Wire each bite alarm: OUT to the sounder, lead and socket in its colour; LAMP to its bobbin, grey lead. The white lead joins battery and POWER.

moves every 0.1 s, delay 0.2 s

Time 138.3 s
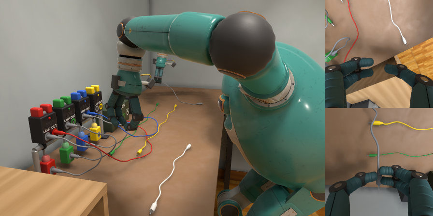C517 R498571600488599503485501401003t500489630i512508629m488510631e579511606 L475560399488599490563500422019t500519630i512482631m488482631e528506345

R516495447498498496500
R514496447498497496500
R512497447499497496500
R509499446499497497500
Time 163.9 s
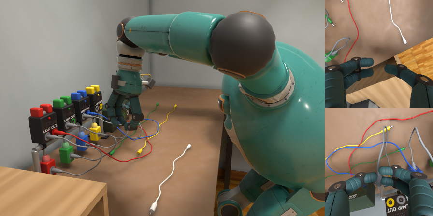C517 R467569473492599507445501417003t500489629i512508630m488510630e502514537 L475560399488599490563500422019t500519630i512482631m488482631e529506345

R482499497500482500500
R479507499500484500500
R481515500500490500500
R485518502
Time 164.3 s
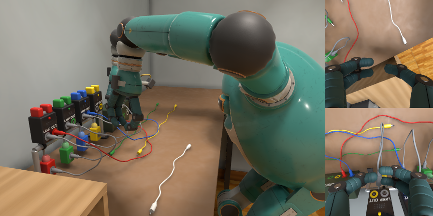C517 R460567471491600504469501405003t500489629i512508630m488510630e502515534 L475560399488599490563500422019t500519630i512482631m488482631e528506345

R491514502
R497506501
hold
hold
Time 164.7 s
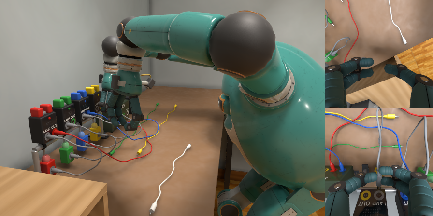C517 R454573471492600503478501402003t500489629i512508630m488510630e501519531 L475560399488599490563500422019t500519630i512482631m488482631e528506345

R500499500
R498497501499500499500
R496496501
R496496501499501498500
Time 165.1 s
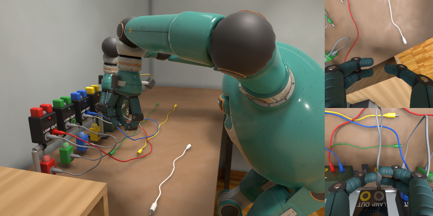C517 R453573471491600503478501403003t500489629i512508630m488510630e501519531 L475560399488599490563500422019t500519630i512482631m488482631e529506345

R496496500
R496497501500500499500
R496499502
R496501502
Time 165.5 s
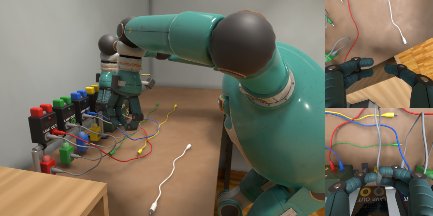C517 R452571472494600502477500403003t500489629i512508630m488510630e501519530 L475560399488599490563500422019t500519630i512482631m488482631e528506345

R495502501
R494501501
R494500501
R494499502
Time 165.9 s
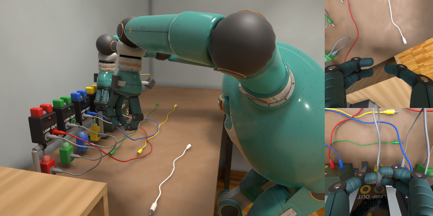C517 R450572473494600502477500403003t500489629i512508630m488510630e501519529 L475560399488599490563500422019t500519630i512482631m488482631e528506345

R494498502t500517488i500487492m500484491
R493498502t500519486i500485490m500483489
R492499502t500521484i500483489m500481488
R492499503
